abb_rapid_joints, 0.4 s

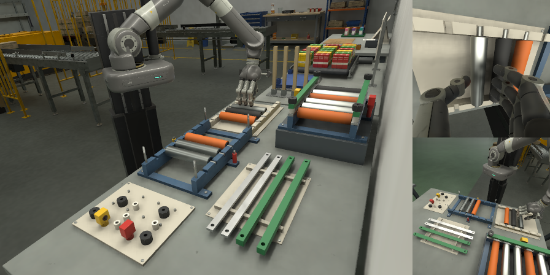R joints -95 53 -25 92 -3 58 112, 229 519 70, 13 -22 -97, 49 -83 26, 46, tips 0 -36 176, 30 34 178, 0 33 178, -30 34 178. Torso joints 874. Base. Camera 1299 -231 538, -81 38 -45, 46 89 -8
MoveAbsJ [-94.9,53.2,-24.8,91.7,-3.1,58.4,112.0], vmax, fine, tool0;
g_MoveTo 45.9;
Set_thumb [0.0,-35.8,175.8];
Set_index [30.3,33.6,178.3];
Set_middle [0.0,33.5,178.2];
Set_ring [-30.3,33.6,178.3];
Set_torso [874.1];
Set_base [0.0,0.0,0.0];

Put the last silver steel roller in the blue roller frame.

MoveAbsJ [-94.4,56.0,-23.9,91.1,-1.4,55.5,112.9], vmax, fine, tool0;
g_MoveTo 46.8;
Set_thumb [0.0,-36.4,175.8];
Set_index [30.3,33.7,178.3];
Set_middle [0.0,33.8,178.1];
Set_ring [-30.3,34.0,178.2];
